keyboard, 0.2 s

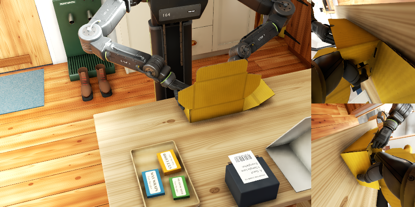R 58 865 1070, 12 86 -49, 97 1 26, 28, tips 13 28 105, 18 71 105, 3 67 105, -11 62 102, -23 54 92. L 256 874 1097, 34 63 -70, 94 -18 29, 0, tips 13 -31 91, 16 -43 92, 5 -39 51, -9 -35 46, -18 -35 43. Base. Camera 896, -4 62 79, 100 7 0

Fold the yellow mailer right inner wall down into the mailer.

R> x26 thumb 2 18 -10 index -1 -12 -1 middle 0 -6 -1 ring 0 1 1 little 0 11 0
